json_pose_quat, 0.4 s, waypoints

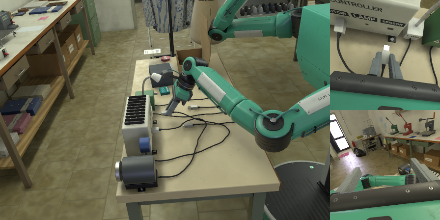R 440 -80 467, 58 81 -7, 81 -59 -6, 110. L 721 -16 61, 53 -4 -85, -8 -100 -1, 17. Camera 794 975 683, -5 -85 -53, -99 11 -8
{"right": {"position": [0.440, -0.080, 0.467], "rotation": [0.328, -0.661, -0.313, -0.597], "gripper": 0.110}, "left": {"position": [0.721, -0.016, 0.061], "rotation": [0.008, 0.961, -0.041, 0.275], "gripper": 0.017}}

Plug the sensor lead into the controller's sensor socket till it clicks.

{"right": {"position": [0.440, -0.079, 0.467], "rotation": [0.328, -0.661, -0.314, -0.597]}, "left": {"position": [0.735, -0.019, 0.057], "rotation": [0.010, 0.960, -0.041, 0.277], "gripper": 0.000}}
